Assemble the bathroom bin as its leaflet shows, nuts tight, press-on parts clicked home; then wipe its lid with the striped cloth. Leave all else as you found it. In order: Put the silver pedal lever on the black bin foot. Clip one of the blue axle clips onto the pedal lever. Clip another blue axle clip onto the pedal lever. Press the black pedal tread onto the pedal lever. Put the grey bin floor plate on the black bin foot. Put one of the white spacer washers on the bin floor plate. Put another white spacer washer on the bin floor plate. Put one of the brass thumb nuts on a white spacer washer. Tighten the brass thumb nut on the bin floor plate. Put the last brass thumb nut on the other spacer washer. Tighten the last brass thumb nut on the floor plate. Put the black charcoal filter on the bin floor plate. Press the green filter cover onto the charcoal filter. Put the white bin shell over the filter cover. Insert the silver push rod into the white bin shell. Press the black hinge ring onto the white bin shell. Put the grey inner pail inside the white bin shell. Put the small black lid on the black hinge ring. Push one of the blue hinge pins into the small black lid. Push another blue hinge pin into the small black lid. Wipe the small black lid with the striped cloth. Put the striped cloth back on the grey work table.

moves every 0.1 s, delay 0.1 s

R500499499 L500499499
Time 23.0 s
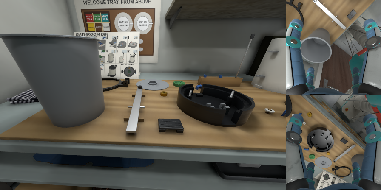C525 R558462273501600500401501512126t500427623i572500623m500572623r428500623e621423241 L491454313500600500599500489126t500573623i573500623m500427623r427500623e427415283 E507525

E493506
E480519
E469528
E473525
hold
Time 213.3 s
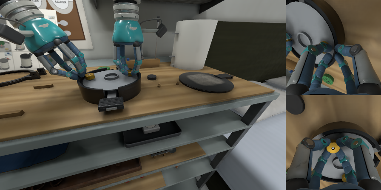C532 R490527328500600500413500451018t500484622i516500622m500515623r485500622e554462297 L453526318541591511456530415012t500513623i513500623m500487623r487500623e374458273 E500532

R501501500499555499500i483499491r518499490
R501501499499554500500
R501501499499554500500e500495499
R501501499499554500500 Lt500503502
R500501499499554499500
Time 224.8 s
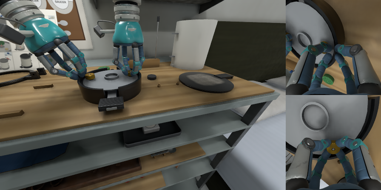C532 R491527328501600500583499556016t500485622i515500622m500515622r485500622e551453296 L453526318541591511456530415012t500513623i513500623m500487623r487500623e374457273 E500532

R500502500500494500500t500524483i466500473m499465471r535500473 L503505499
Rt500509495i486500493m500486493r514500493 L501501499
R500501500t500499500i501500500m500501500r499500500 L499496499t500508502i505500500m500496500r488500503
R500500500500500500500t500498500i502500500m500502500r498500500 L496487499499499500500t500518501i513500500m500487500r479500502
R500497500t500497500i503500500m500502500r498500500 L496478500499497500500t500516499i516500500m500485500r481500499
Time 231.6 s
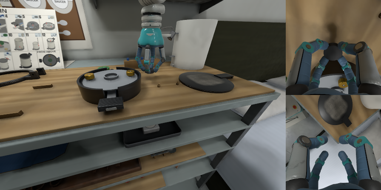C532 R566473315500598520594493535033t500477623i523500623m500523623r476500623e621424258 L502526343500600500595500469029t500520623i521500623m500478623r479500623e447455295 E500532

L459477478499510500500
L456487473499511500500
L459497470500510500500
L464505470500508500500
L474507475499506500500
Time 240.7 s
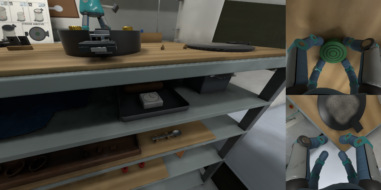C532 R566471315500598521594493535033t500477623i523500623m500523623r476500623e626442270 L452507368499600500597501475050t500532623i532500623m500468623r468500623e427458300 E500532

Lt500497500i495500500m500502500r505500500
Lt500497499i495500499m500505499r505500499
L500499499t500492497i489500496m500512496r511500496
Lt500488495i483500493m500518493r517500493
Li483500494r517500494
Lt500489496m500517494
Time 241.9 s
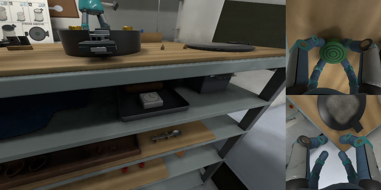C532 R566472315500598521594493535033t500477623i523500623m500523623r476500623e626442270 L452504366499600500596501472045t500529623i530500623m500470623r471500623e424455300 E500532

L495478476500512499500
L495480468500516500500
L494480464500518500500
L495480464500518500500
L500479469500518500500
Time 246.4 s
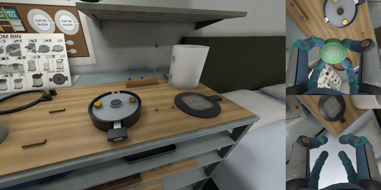C532 R566473316500598521594492535033t500477623i523500623m500523623r476500623e623452272 L465481335499600501550501413045t500529623i530500623m500470623r470500623e412448291 E500532

hold
hold
hold
B501500504
B505500517
B511500536
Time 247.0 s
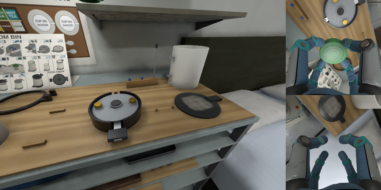C532 R566473316500598521593492535033t500477623i523500623m500523623r476500623e622452274 L465481335499600501550501413045t500529623i530500623m500470623r471500623e411448291 E500532

R498499501 L498499501499500500500 B515502551
L497500502 B518503559
B518504558
B516506545
B513509527
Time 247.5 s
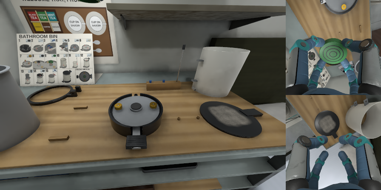C532 R566473316500598521593492535033t500477623i523500623m500523623r476500623e622452276 L465481335499600500550500413045t500529623i530500623m500470623r470500623e410448290 E500532

R501498498500500501500 B508511508
R502498498 L502498498
L502497496
hold
R499499499
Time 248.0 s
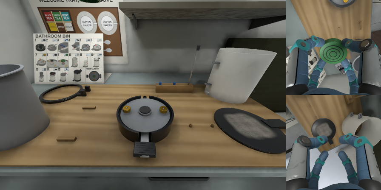C532 R566473315499598521594493535033t500477623i523500623m500523623r476500623e623452273 L465480335499600500550501413045t500529623i530500623m500470623r470500623e412448291 E500532

hold
hold
hold
hold
hold
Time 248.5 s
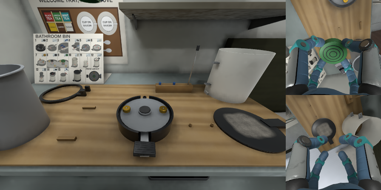C532 R566473315499598521594493535033t500477623i523500623m500523623r476500623e623452272 L465481335499600500550501413045t500529623i530500623m500470623r470500623e412448291 E500532

hold
L504505497500502500500e499499499 B500500500
L508513494500503500500e499499499
L514525490500506500500e499505501
L520536487500509500500e502516505
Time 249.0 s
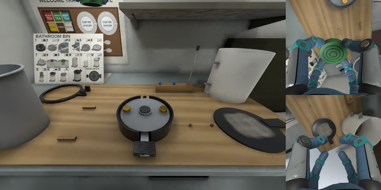C532 R566473315499598521594493535033t500477623i523500623m500523623r476500623e623452272 L467485334499600500547501412045t500529623i530500623m500470623r470500623e412448291 E500532

L524543485500510500500
L525545485501510499500
L525546484500510499500
L524546484500511500500
L524545485500511500500
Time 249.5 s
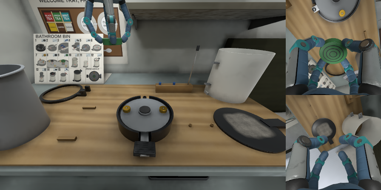C532 R566473315499598521594493535033t500477623i523500623m500523623r476500623e623452272 L480510326500600500529500404045t500529623i530500623m500470623r470500623e417461295 E500532

L525545484500511500500
L525544484501510499500
L525545485501510499500
L524544485500510500500
L522540486500510500500
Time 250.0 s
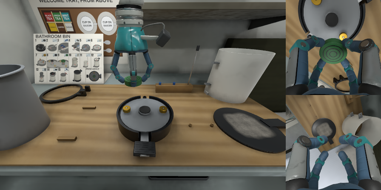C532 R566473315499598521594493535033t500477623i523500623m500523623r476500623e623452272 L494535318500600501509501400045t500529623i530500623m500470623r471500623e427475296 E500532

L516530489500507500500
L510518493500504500500
L505507496
hold
hold
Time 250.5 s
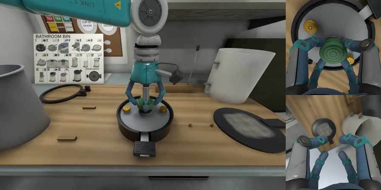C532 R566473315499598521594493535033t500477623i523500623m500523623r476500623e623452272 L500548314500600500500500400045t500529623i530500623m500470623r471500623e432481296 E500532

hold
hold
L500500500
L499501500
L499503500500501499500
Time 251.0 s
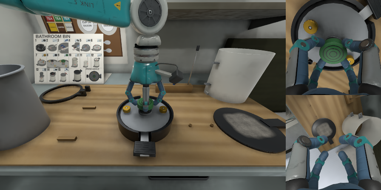C532 R566473315499598521594493535033t500477623i523500623m500523623r476500623e623452272 L500548314500600500500500400045t500529623i530500623m500470623r471500623e432481296 E500532

L499505500
L500505500499500500500
L500504500
L500503499
L500502499
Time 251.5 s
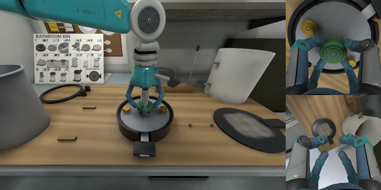C532 R566473315499598521594493535033t500477623i523500623m500523623r476500623e623452272 L500551315500600499500499400045t500529623i530500623m500470623r471500623e432483296 E500532

hold
hold
hold
L500500499
L500502499
L501504498
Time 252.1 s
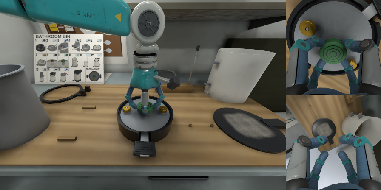C532 R566473315499598521594493535033t500477623i523500623m500523623r476500623e623452272 L500552315500600499500499400045t500529623i530500623m500470623r471500623e432483296 E500532

L501503498
L500503498
hold
hold
hold
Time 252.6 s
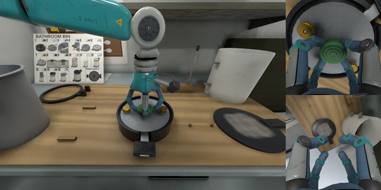C532 R566473315499598521594493535033t500477623i523500623m500523623r476500623e623452272 L500554314500600499500499400045t500529622i530500623m500470623r471500623e432484295 E500532

L500500499t500481492i471499486m500529487r529499486
L500502500t500470484i458499472m500542473r542499472
L500505500t500466479i454499465m500546466r545499465
L500508499m500545467
L499509499i455499466r545499466
L499510500t500467481r545499467
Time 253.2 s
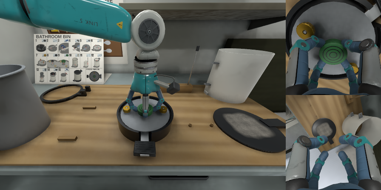C532 R566473315499598521594493535033t500477623i523500623m500523623r476500623e623452273 L500555315501600500500500400043t500528622i529500622m500471622r472500622e433485296 E500532

Lt500467480i455500467m500545467
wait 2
L499507500
L499505500
L499502500
L499499500
L499497500
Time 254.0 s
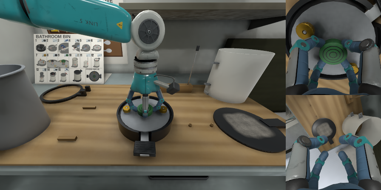C532 R566473315499598521594493535033t500477623i523500623m500523623r476500623e623452272 L500555315500600499500499400043t500528622i529500622m500471622r472500622e432485295 E500532

L500496500
L500495500
hold
L500496499
hold
Lt500473486i463500478m500537478r537500478
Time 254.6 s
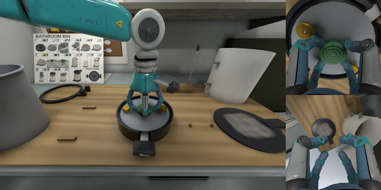C532 R566473316499598521594493535033t500477623i523500623m500523623r476500623e623452272 L500554315500600499500499400043t500528622i529500622m500471622r472500622e432484295 E500532

R501500499500497500500 Lt500490496i485500495m500515495r515500495
R504502500500494499500e504498495 Lt500501500i501500500m500500501r499500500
R508504502500490498500e506496492 L500497499t500502500i502500500m500498500r498500500
R510505504500485497500e507494490 L500498499t500502500i502500500m500498500r498500500
R511507505500482497500e508495489
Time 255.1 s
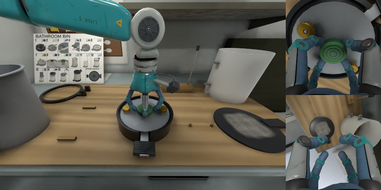C532 R569475317499598520587491549033t500477623i523500623m500523623r476500623e625450269 L500554315500600499500499400050t500532622i532500623m500468623r468500623e432484295 E500532

R511508505501482497500 L500500499
R512508505500482497500
R512508505500481497500
R512508505500481497500
R512508505500482497500
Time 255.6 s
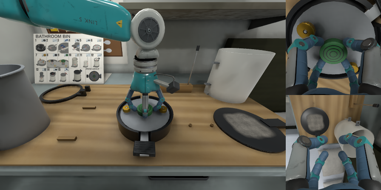C532 R576480320498598519564487576033t500477623i523500623m500523623r476500623e629452266 L500554315500600499500499400050t500532622i532500623m500468623r468500623e432484295 E500532

R512508505500482497500 L500494499
R512508505500481496500 L498487499
R512508505501481496500 L493477499501499499500
R512508505501481497500 L485468499502497499500t500504500i504500500m500496500r496500500
R511507505500482497500 L475462499502495500500t500513500i513500500m500487500r487500500
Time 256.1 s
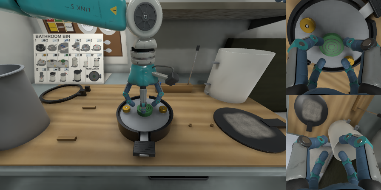C532 R582486324497598518533484593033t500477623i523500623m500523623r476500623e631456264 L497545315501600501502501400052t500533622i533500623m500467623r467500623e427479296 E500532

R512507505500482497500 L468460498503494500500t500521501i521500500m500479500r479500500
R512508505500481497500 L464459499503494500500t500526501i527500500m500473500r473500500
R512508505501481497500 L464460499503493500500t500520500i522500500m500478500r478500500
R512508505501481498500 L464459498503493499500r487500500
R512508505500481498500e503502496 L464459498503493499500
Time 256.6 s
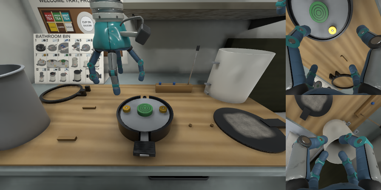C532 R589491327496598517497483599033t500477623i523500623m500523623r476500623e633459263 L478524314502600507514506401113t500563623i563500623m500437623r437500623e407466293 E500532

R511508505500482497500 L464460499503493500500
R511508505501482497500 L464460499503494500500
R512509505501481497500 L463459499503494500500
R513507505501481497500 L463459498503493500500
R512507505501481497500 L464460498503493500500
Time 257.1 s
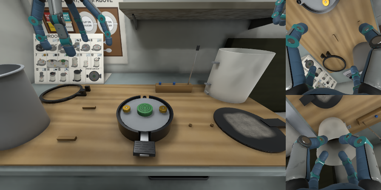C532 R595496330495599515462484591033t500477623i523500623m500523623r476500623e634460262 L458502314502599513526512404115t500564623i565500623m500435623r435500623e390454283 E500532

R512508505501481497500 L464459498503493500500
R512508505501481498500 L464459498503493499500
R512508506501482498500 L464460499503494499500
R512508505501482498500 L465461499503494500500e481483475
R511508505501481497500 L468465498502494500500
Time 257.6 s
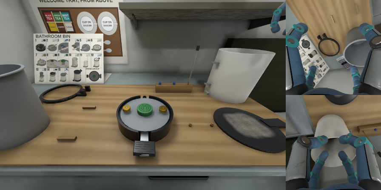C532 R602501334494599514433485572033t500477623i523500623m500523623r476500623e634463262 L439481314501598519538517409115t500564623i565500623m500435623r435500623e377445270 E500532

R512508505501481497500 L476472498502495500500
R512508505501481498500 L485483499
R512508506501481498500 L493491500501499500500
R512508506501481498500
R511508505501482498500
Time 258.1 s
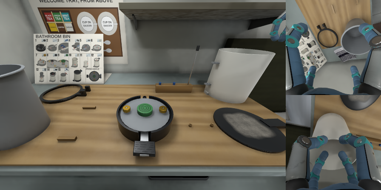C532 R608506337493599513411488543033t500477623i523500623m500523623r476500623e634466262 L431473314500598521542519411115t500564623i565500623m500435623r435500623e374442264 E500532

R511507504501484498500
R508505503500488498500
R505502502500492498500
hold
L500499499
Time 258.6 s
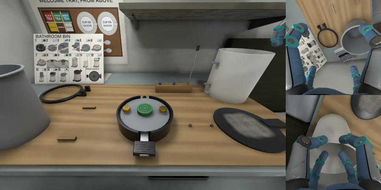C532 R612509339493599512404490525033t500477623i523500623m500523623r476500623e633467263 L431473314500598521542519411115t500564623i565500623m500435623r435500623e374442264 E500532

R500499499
hold
hold
R501502499
R502506499
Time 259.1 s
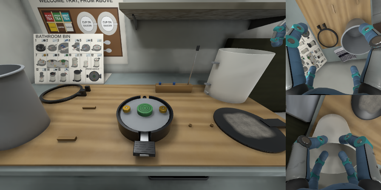C532 R612510339493599512404491525033t500477623i523500623m500523623r476500623e633467263 L431473314500598521542519411115t500564623i565500623m500435623r435500623e374442265 E500532

R503512499
R503517500e501504499
R501520501
R500522502
R499531501499500501500
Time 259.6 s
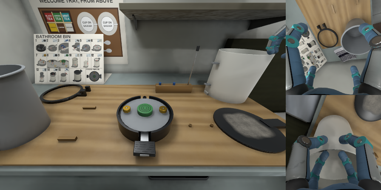C532 R613516341494599515404490525033t500477623i523500623m500523623r479500620e634470263 L431473314500598522542519411115t500564623i565500623m500435623r435500623e374442265 E500532

R498538500r496500504
R498544499r492500508
R496547498r488500513
R501500502500500500500t500499500i502500500m500501500r480500520
R505467508505501500500r490500506
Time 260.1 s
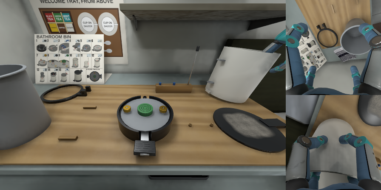C532 R613524342493599516404489525034t500476623i523500623m500523623r476500624e634473262 L431473314500598521542519411115t500564623i565500623m500435623r435500623e373442264 E500532

Rt500499500r499500500
R499499496
Rr502500499
R501501501499499500500t500505500i495500500m500496500r507500499
R499500499499497500500
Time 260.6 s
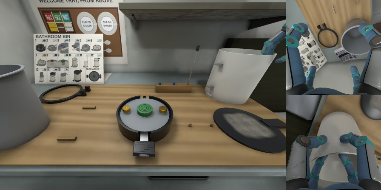C532 R614520342493598517404489525034t500477623i524500623m500524623r476500623e634471263 L431473314500598521542519411115t500564623i565500623m500435623r435500623e374442264 E500532

R499501498498494500500t500505500i495500500m500496500
R501506498496490499500t500505500i495500500m500496500r505500500
R501510500496488499500t500505500i495500500m500496500r505500500
R500513500497491499500t500505500i495500500m500496500r505500500
R500515498498494499500t500505500i495500500m500496500r505500500
